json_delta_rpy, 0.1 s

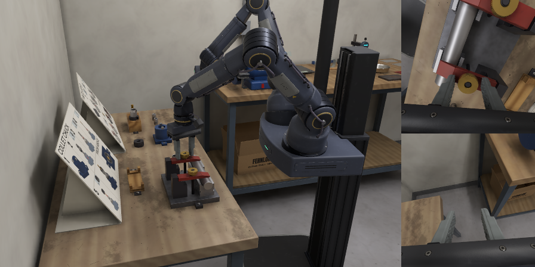R 388 -486 1048, 6 -73 -69, -100 -8 0, 42. L 500 167 963, 0 0 -100, 88 47 0, 43. Base. Camera 510 1313 1542, -5 -91 -40, -100 6 0

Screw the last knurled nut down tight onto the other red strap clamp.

{"left": {"position": {"x": 0.1, "y": 0.0, "z": -0.4}, "rotation": {"roll": 0.0, "pitch": 0.0, "yaw": 0.5}}}
